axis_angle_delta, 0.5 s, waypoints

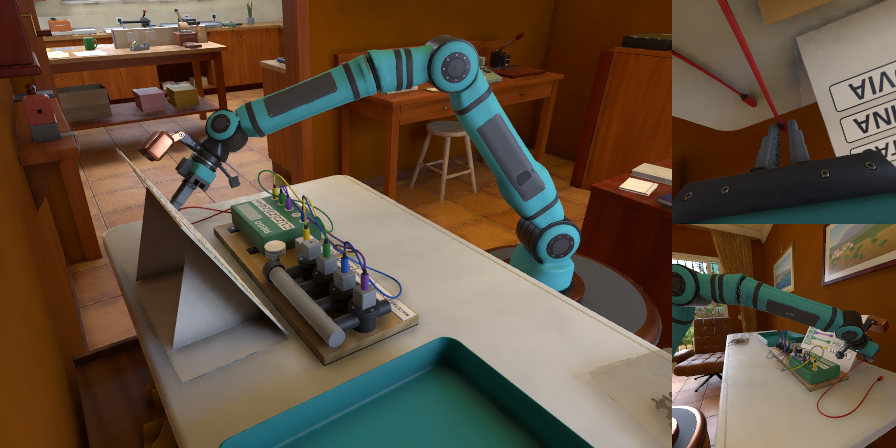R 1078 -81 86, 67 29 -69, -27 95 14, 13. Camera 980 999 558, -24 -86 -46, -96 27 -1

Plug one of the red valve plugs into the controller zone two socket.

position: -2.8 0.3 8.7; rotation: 0.61 0.35 -0.71 37.3; gripper: 0.0
